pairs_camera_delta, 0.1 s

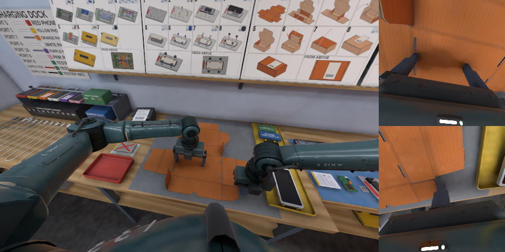R 202 241 467, -1 77 64, 98 12 -12, 0. L 2 162 576, 0 76 65, 98 13 -15, 110. Base. Camera 510, 0 -76 -65

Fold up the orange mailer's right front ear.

R: position x=+2 y=+14 z=+7 rotation rx=-0.3 ry=+0.2 rz=-0.3 | L: position x=+0 y=+8 z=+6 rotation rx=-0.2 ry=-0.1 rz=+0.3 grip=+1 | base forward=+0 left=+0 turn_left=+0.0
